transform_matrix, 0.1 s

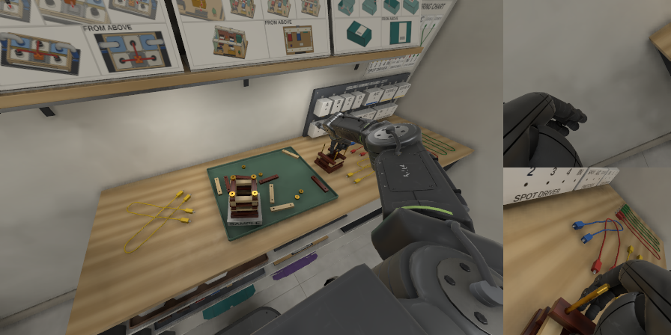R 534 -664 62, 0 0 -100, 6 -100 0, 21, tips 12 23 104, 20 57 105, 5 56 105, -8 34 51, -18 33 46. L 401 519 204, 0 0 -100, -97 -26 0, 81, tips 13 10 103, 18 -89 104, 3 -90 105, -11 -90 102, -24 -88 86. Base. Head -25 44. Camera 127 -35 564, 65 -30 -69, -42 -91 0
right matrix: 0.998 0.057 0.002 0.534 0.057 -0.998 -0.001 -0.664 0.002 0.002 -1.000 0.062; gripper: 0.021; thumb: 0.012 0.023 0.104; index: 0.020 0.057 0.105; middle: 0.005 0.056 0.105; ring: -0.008 0.034 0.051; little: -0.018 0.033 0.046
left matrix: 0.257 -0.967 0.001 0.401 -0.967 -0.257 0.002 0.519 -0.001 -0.002 -1.000 0.204; gripper: 0.081; thumb: 0.013 0.010 0.103; index: 0.018 -0.089 0.104; middle: 0.003 -0.090 0.105; ring: -0.011 -0.090 0.102; little: -0.024 -0.088 0.086
base: 0.000 0.000 0.000
head: -0.435 0.767

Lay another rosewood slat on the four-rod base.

right matrix: 0.998 0.057 0.002 0.535 0.057 -0.998 -0.002 -0.664 0.002 0.002 -1.000 0.092; gripper: 0.022; thumb: 0.013 0.022 0.104; ring: -0.008 0.034 0.053; little: -0.017 0.033 0.050
left matrix: 0.257 -0.967 0.001 0.402 -0.967 -0.257 0.001 0.519 0.000 -0.001 -1.000 0.204
